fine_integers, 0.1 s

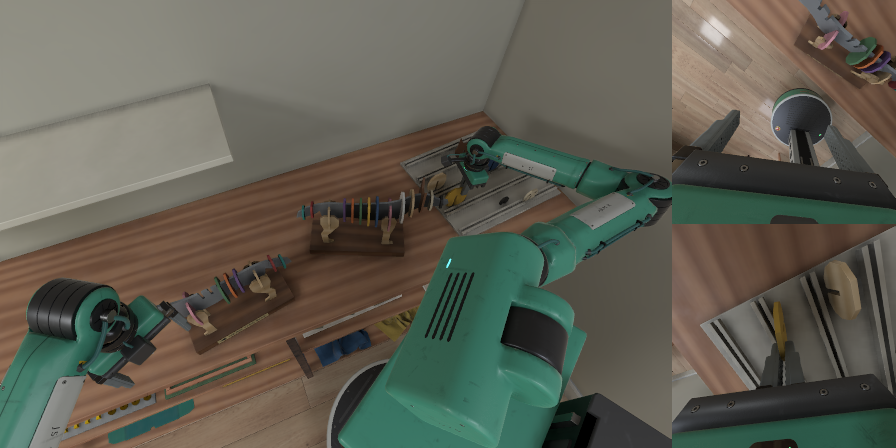R 273 -646 86, 0 0 -100, 77 -64 0, 5. L 477 252 380, -1 0 -100, 0 -100 0, 110. Base. Camera 122 159 994, 37 -41 -83, -78 -62 -4
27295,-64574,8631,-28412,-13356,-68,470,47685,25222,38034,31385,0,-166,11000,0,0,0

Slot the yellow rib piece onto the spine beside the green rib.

27372,-64558,9609,-28403,-13355,-67,0,47680,25228,38036,31374,0,-165,11000,-5,-5,-2
